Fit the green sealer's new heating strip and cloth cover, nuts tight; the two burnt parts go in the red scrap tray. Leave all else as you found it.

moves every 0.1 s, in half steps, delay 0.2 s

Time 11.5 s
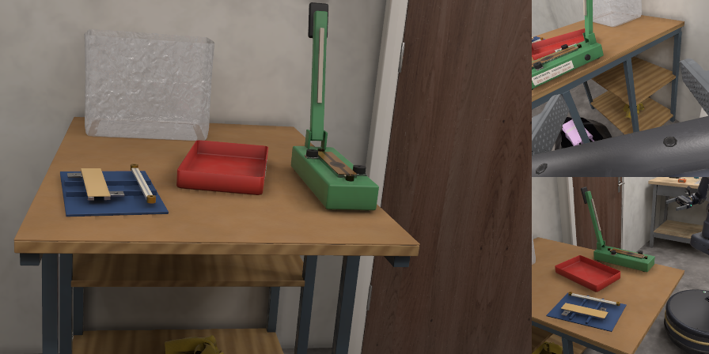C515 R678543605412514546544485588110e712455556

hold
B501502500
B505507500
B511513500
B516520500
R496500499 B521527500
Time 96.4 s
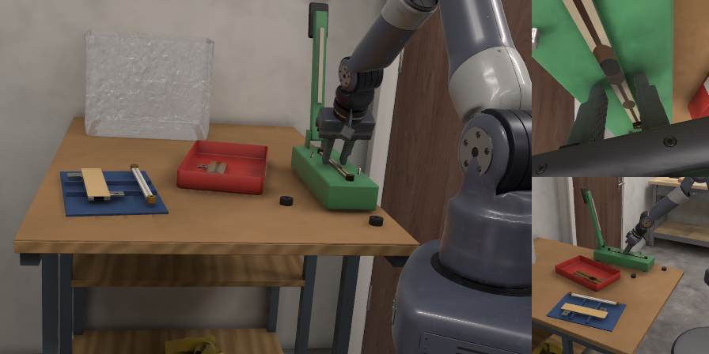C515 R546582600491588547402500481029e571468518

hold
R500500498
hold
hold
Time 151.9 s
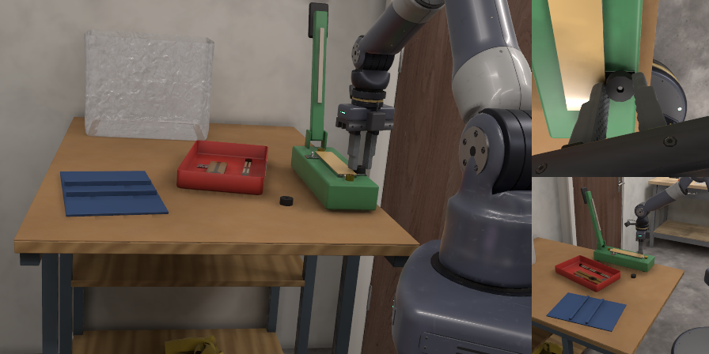C515 R558580583500600500589500546031e575468520

R500498500
R500498500500492500500
R500498500500454500500
R500498500500414500500
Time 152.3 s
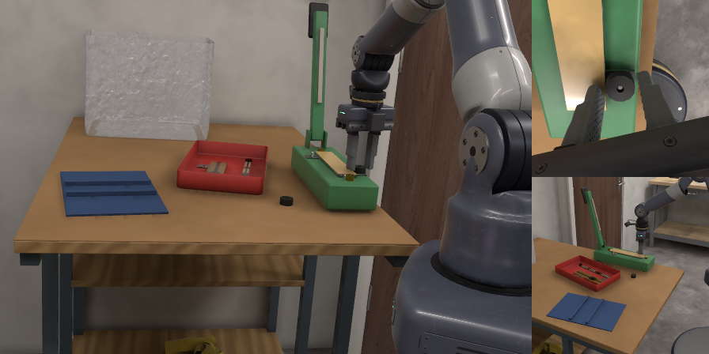C515 R558580583500600500587500548034e575468520

R500500500500398500500
R500500498500394500500
R500498498500394500500
R500498500500392500500
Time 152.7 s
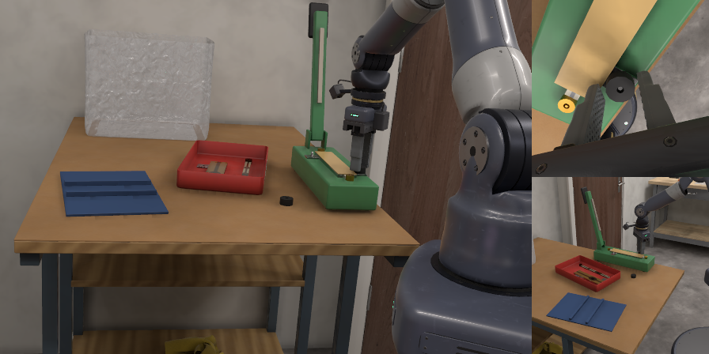C515 R558580583500600500534500594034e575468520

R500500500500394500500
R500500498500394500500
R500498498500392500500
R500498498500394500500
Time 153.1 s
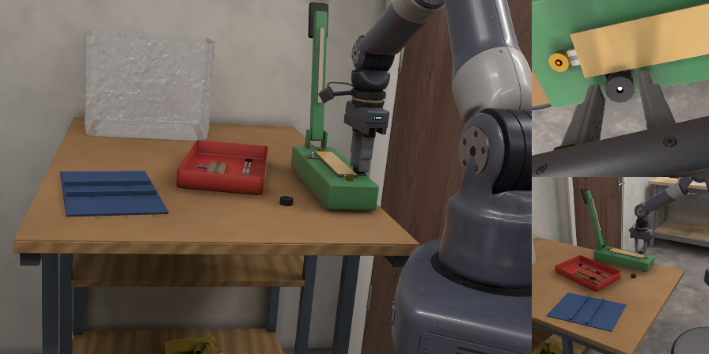C515 R558580584500600500454500589034e575468520

R500500500500394500500
R500500500500392500500
R500498498500394498500
R500498498500402498500
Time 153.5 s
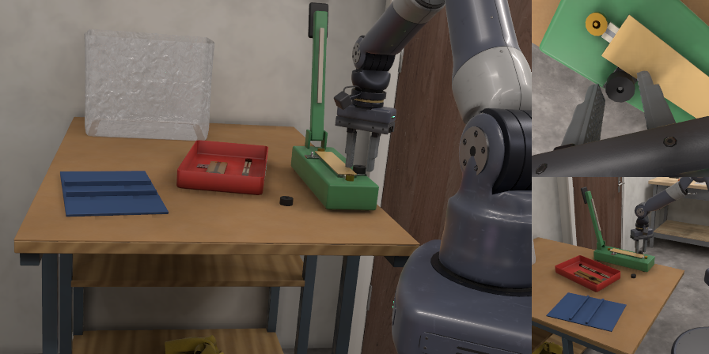C515 R558580584499600500404499527034e575468520

R500500498498438500500
R500500500498480500500
hold
hold
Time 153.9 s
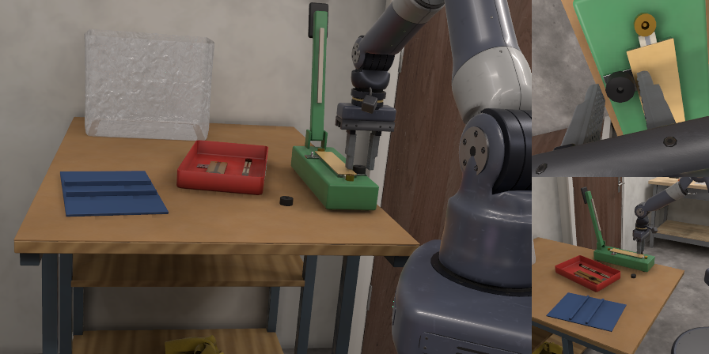C515 R558580584500600499402500480034e575468520

hold
hold
R500498498
R501498496
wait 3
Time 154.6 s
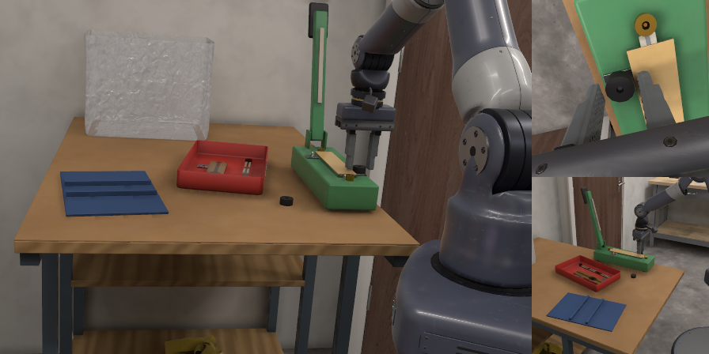C515 R558580583500600499402500480034e575468520

R500500500502500500466
hold
R500498498500500500500
hold
R500498498500526500500
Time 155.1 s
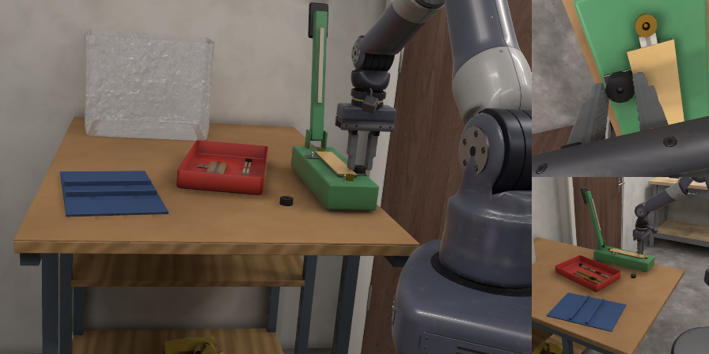C515 R558580583500600500402500480025e575468520

R500498498500572500500
R500498498500604500500
R500498498500612500500
R500498498502614500500
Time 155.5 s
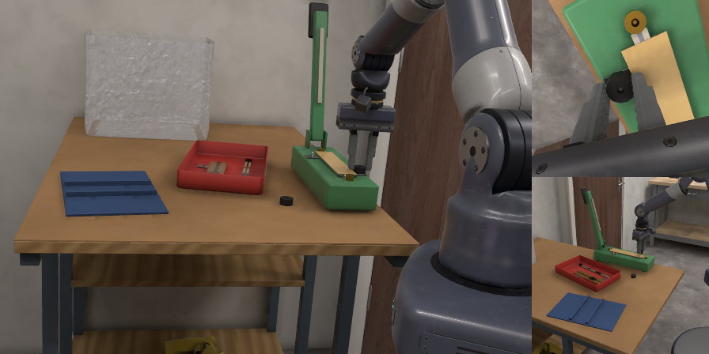C515 R558580583500600500401500516024e575468520

R500498498502616500500
R500498498501616502500
R500498498501612502500
R500498498500606500500
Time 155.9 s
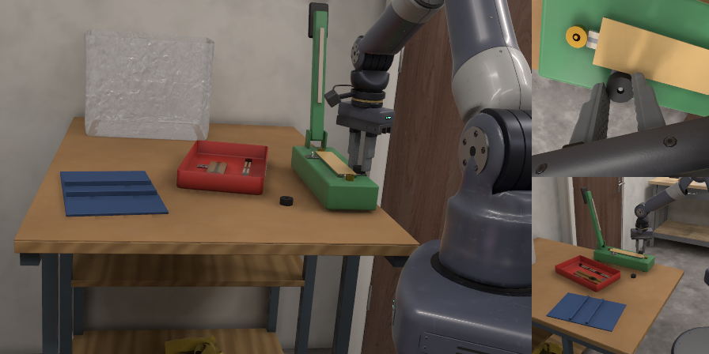C515 R558580583500600500449500586024e575468520

R500498498500596500500
R501498496500582500500
R501498496500568500500
R501498496500548500500
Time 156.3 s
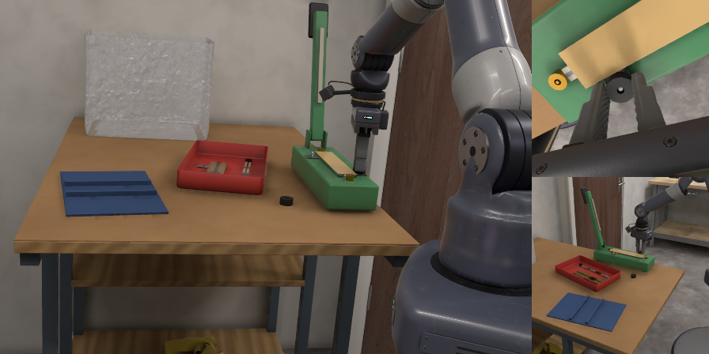C515 R558580584500600500520500598024e575468520

R501498496500524500500
hold
hold
R501498496500502500515
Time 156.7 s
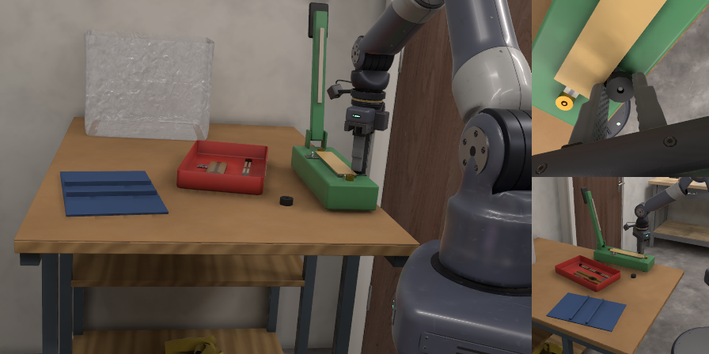C515 R558580584500600500546500589026e575468520

hold
R500498498
hold
hold
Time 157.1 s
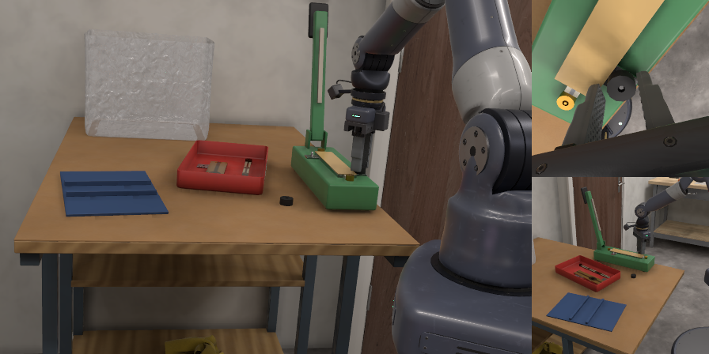C515 R558580583500600500547500588041e575468519

hold
R500484498500500500504
R499470498500494500500
R489466495500462500500
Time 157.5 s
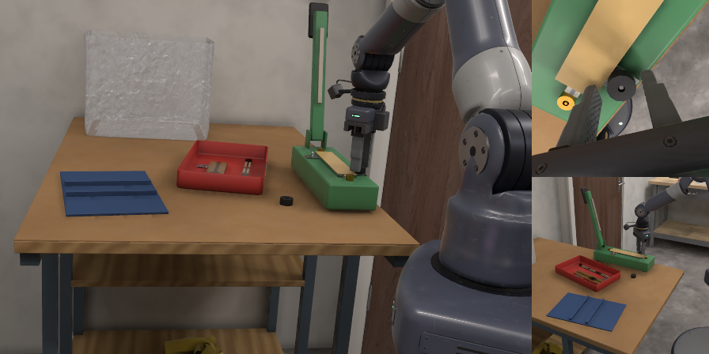C515 R558579583500600500547500588044e575467519

R476472490500426500500
R459484482500410500500
R448494478498404500500
R444498477498402500500
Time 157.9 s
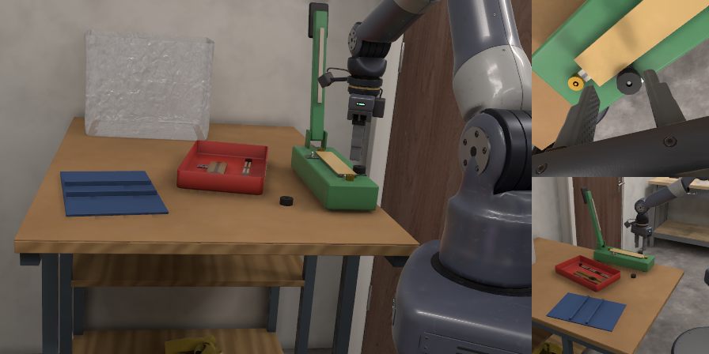C515 R551573580500600500493500600045e574465515

R442500476500402500500
R442500476500402500500
R442500476500400500500
R444500477500402500500
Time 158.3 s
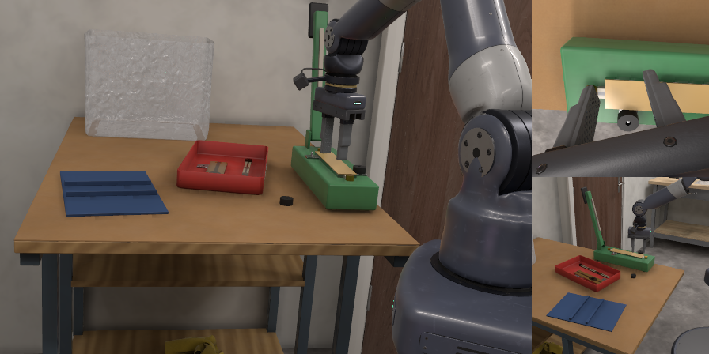C515 R538573575500600500426500568045e568465513

R444500477500402500500
R450504478498404500500
R455512481498402500500
R464522486500402502500
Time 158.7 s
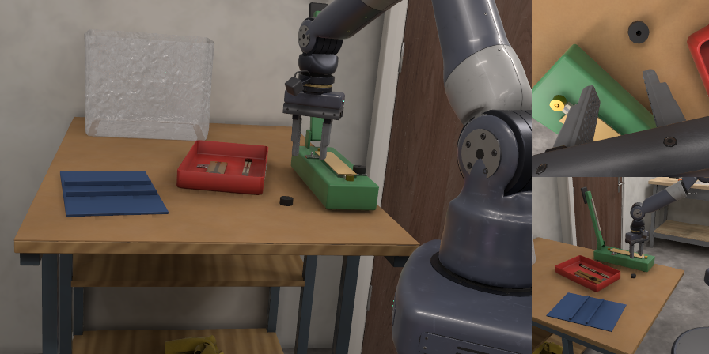C515 R528574571500600500400500509045e563466511

R476532490500404502500
R485542492500404500500
R493544496500416500500
R499530498500448500500
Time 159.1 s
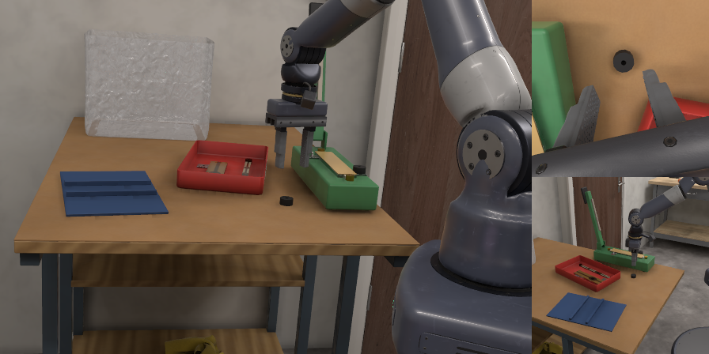C515 R521581568500600500420500440045e558469513

hold
R502498500
R502498500500500500500
hold
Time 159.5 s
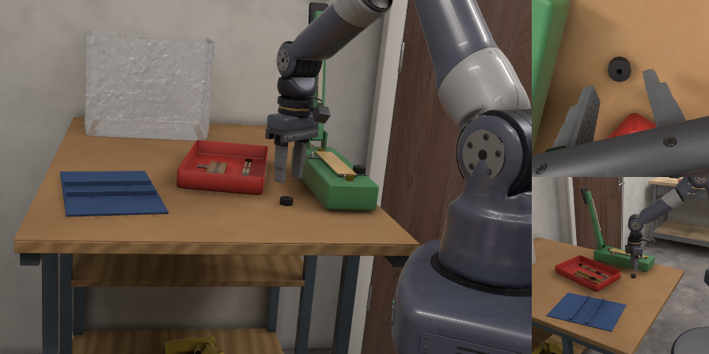C515 R521585568500600500436500423045e557470515

R500504500
R500524500
R502546500
R502550499
R502540499
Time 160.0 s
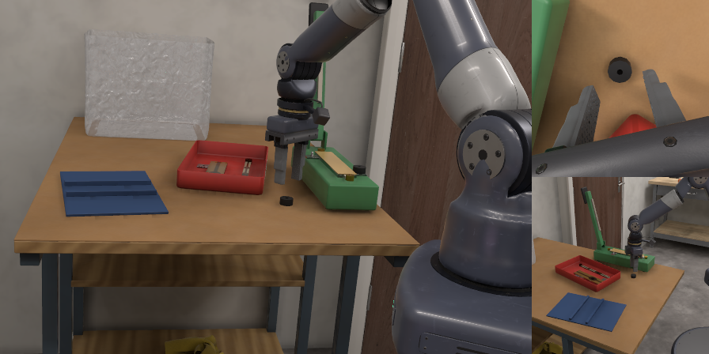C515 R521589569500600500436500423045e556473518

R500522498
hold
hold
hold
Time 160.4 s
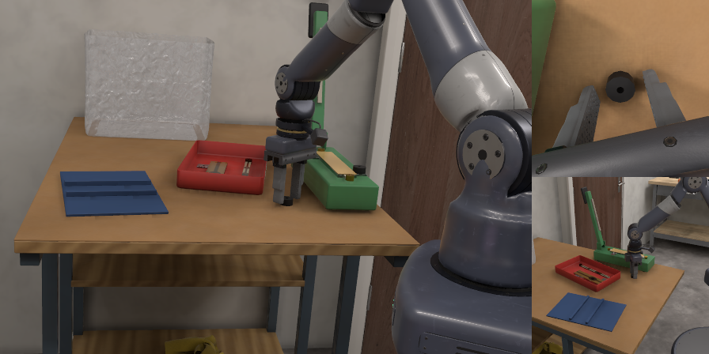C515 R521596568500600500436500423045e554476520

R502498499500500500460
R502498499500500500460
R500500500500500500461
R500500500
hold
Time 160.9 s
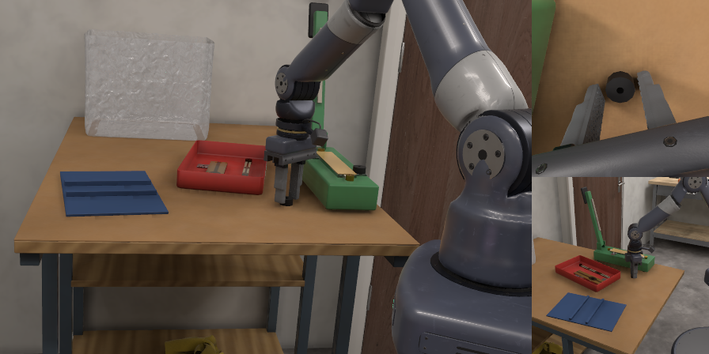C515 R521596568500600500436500423026e554475520

hold
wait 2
R500488498
R502472499500494500500
R502448500500464500500
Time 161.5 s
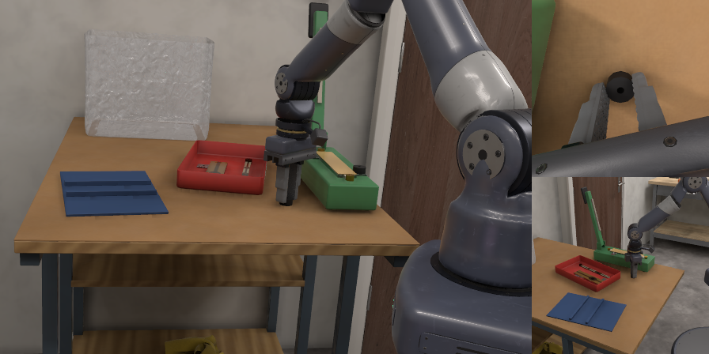C515 R521594568500600500437500422025e554475519

R503430505500430500500
R507422514500406500500
R512430529500396500500
R517450549500390500500
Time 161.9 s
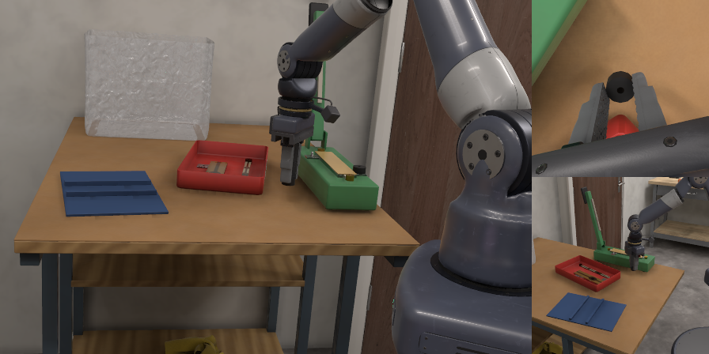C515 R522581570500600500479500402025e558469514

R523468569500386498500
R528486584500388498500
R531500596500388500500
R534506600500386500500
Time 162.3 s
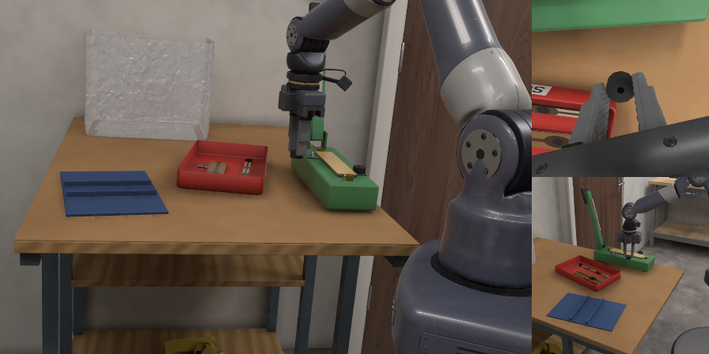C515 R527573587500600500567500426025e561472520

R535506598500390500500
R532504594502396500500
R527504580502410500500
R516502547502446500500
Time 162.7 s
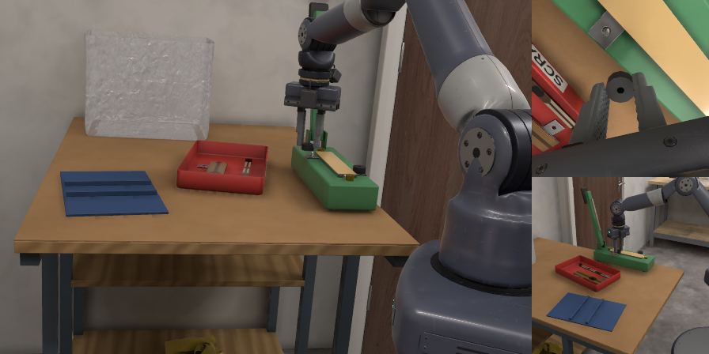C515 R533575606500600499599500488025e563485533

R507500514500482500500
hold
hold
hold
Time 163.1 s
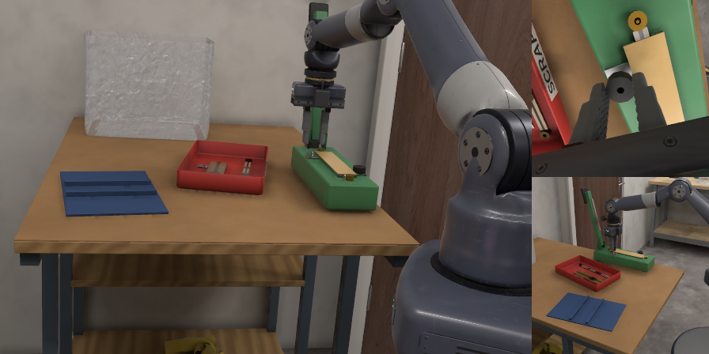C515 R535575613500600499599500513025e564490538

hold
R499498496
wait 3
R500504498
R500512500
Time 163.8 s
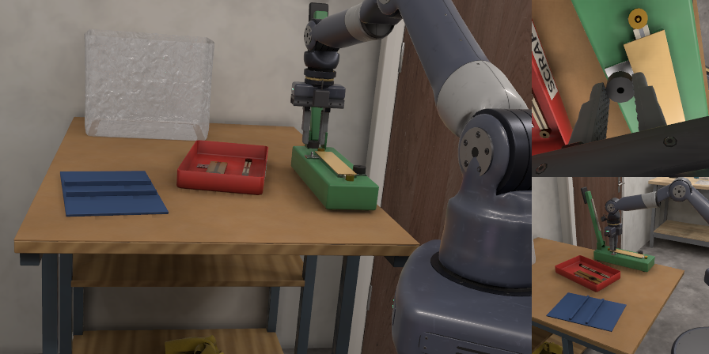C515 R535575612500600499599500513025e563489537

R500514500
R500510498
R500510498
R500510498
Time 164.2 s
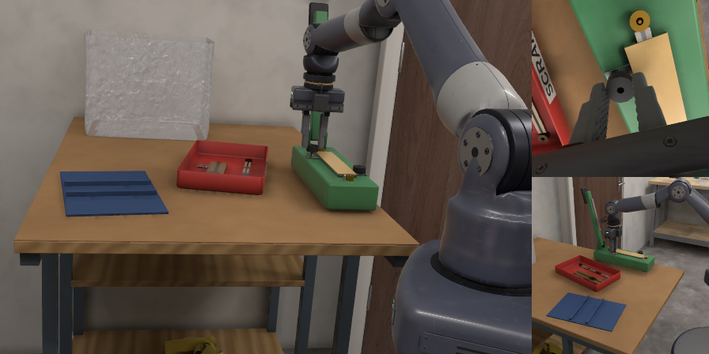C515 R535578612500600499599500513025e563490538

R500506498
R500502498
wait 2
R500502498502550500500
R500502498502600500500
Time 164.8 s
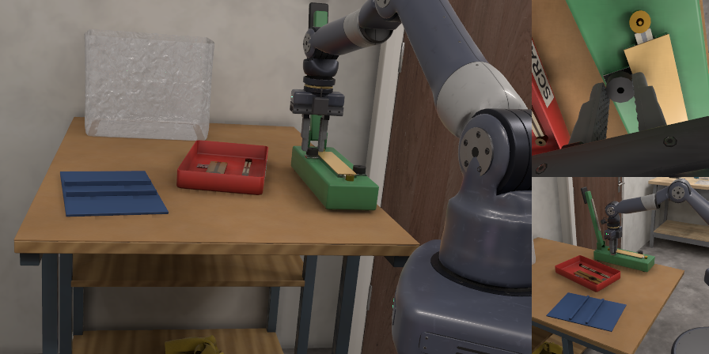C515 R535579613500600499599500513025e563491538

R500502498500616500500
R500502498500618500500
R498502500500620500500
R498502500500618500500
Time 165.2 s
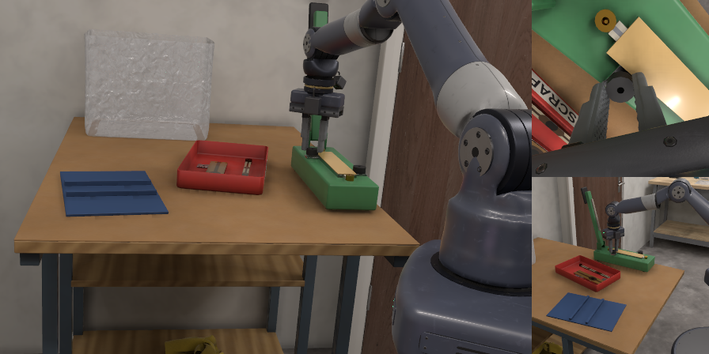C515 R535579612500600500584500446025e563491538

R498502500502618500500
R498502500502618500500
R498502500501618502500
R498502500501620502500
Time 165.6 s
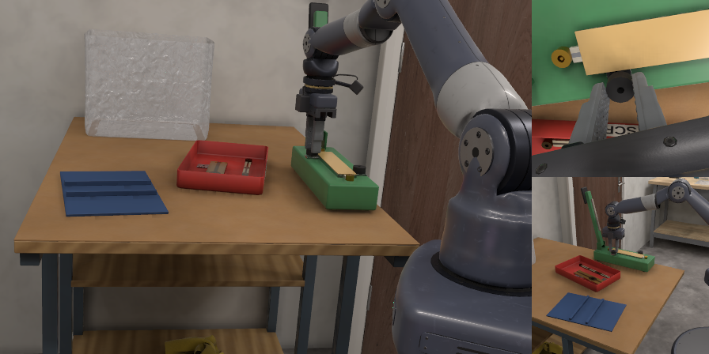C515 R535579612501600499510499401025e563491538

R498502500502618500500
R498502500502618500500
R500502502502620500500
R500502502502620500500
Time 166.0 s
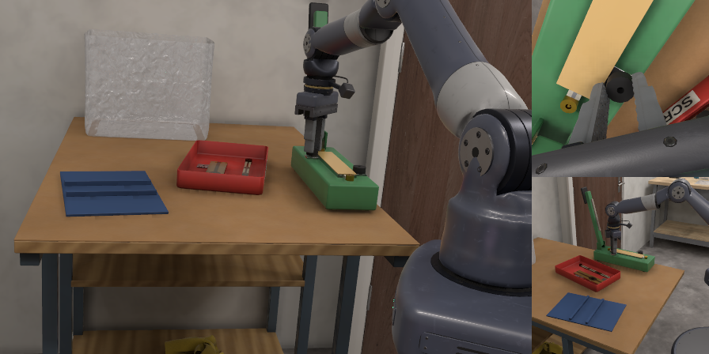C515 R535579612500600499429500430025e563491538

R500502502502620500500
R500502502502620500500
R500502502502620500500
R500502500502618500500
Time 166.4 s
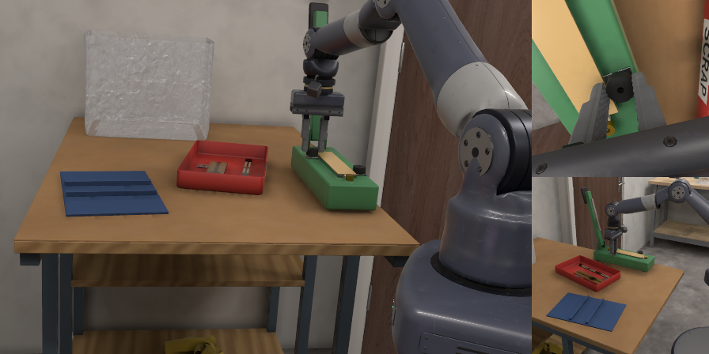C515 R535580612500600499401500512025e563491538

R500502500502618500500
R500502500502618500500
R500502500502618500500
R500502500502618500500
